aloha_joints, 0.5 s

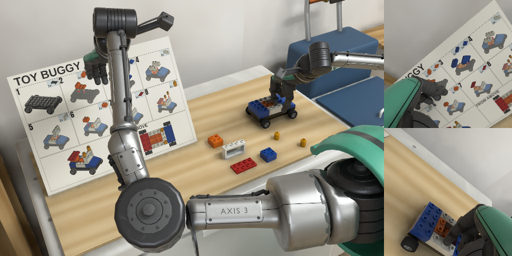R joints 77 34 -73 105 40 -85 68, 547 -56 82, 1 0 -100, 100 -2 1, 13, tips 15 27 124, 16 65 125, 6 44 73, -10 41 65, -21 40 58. L joints 87 71 -49 93 76 -86 17, 540 407 284, 0 0 -100, -100 0 0, 96, tips 15 12 123, 21 -106 124, 4 -106 125, -13 -107 122, -28 -104 102. Torso joints 243. Base. Camera -209 610 759, 71 -36 -61, -47 -88 -3
[1.517, 1.245, -0.857, 1.623, 1.331, -1.500, 0.296, 1.00, 0.015, 0.012, 0.123, 0.021, -0.106, 0.124, 0.004, -0.106, 0.125, -0.013, -0.107, 0.122, -0.028, -0.104, 0.102, 1.339, 0.588, -1.271, 1.835, 0.702, -1.479, 1.179, 0.13, 0.015, 0.027, 0.124, 0.016, 0.065, 0.125, 0.006, 0.044, 0.073, -0.010, 0.041, 0.065, -0.021, 0.040, 0.058, 0.243, 0.000, 0.000, 0.000]

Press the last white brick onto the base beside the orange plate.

[1.519, 1.240, -0.858, 1.618, 1.329, -1.502, 0.295, 1.00, 0.015, 0.012, 0.123, 0.021, -0.106, 0.124, 0.004, -0.106, 0.125, -0.013, -0.107, 0.122, -0.028, -0.104, 0.102, 1.335, 0.586, -1.272, 1.826, 0.706, -1.479, 1.173, 0.14, 0.015, 0.027, 0.125, 0.015, 0.067, 0.126, 0.006, 0.044, 0.074, -0.010, 0.040, 0.066, -0.021, 0.039, 0.059, 0.243, 0.000, 0.000, 0.000]
